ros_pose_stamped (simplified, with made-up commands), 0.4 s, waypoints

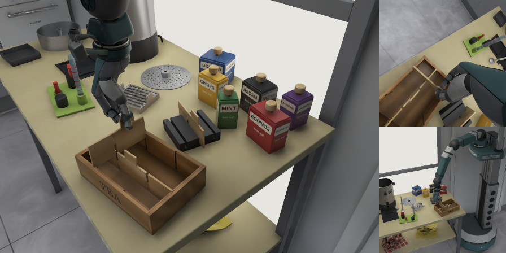R 520 239 102, -53 -18 -83, 78 28 -56, 0, tips 18 39 123, 19 51 107, 7 44 68. Camera 37 368 473, 68 -39 -62, -50 -87 -1
pose: {position: {x: 0.5203, y: 0.2387, z: 0.1023}, orientation: {x: -0.551, y: -0.782, z: 0.236, w: 0.170}}
gripper: {position: 0.0000}
thumb: {thumb_x: 0.0178, thumb_y: 0.0392, thumb_z: 0.1234}
index: {index_x: 0.0193, index_y: 0.0511, index_z: 0.1068}
middle: {middle_x: 0.0066, middle_y: 0.0436, middle_z: 0.0679}

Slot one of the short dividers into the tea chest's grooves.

pose: {position: {x: 0.5196, y: 0.2416, z: 0.0999}, orientation: {x: -0.548, y: -0.785, z: 0.237, w: 0.169}}
thumb: {thumb_x: 0.0163, thumb_y: 0.0410, thumb_z: 0.1232}
index: {index_x: 0.0191, index_y: 0.0508, index_z: 0.1072}
middle: {middle_x: 0.0065, middle_y: 0.0436, middle_z: 0.0680}
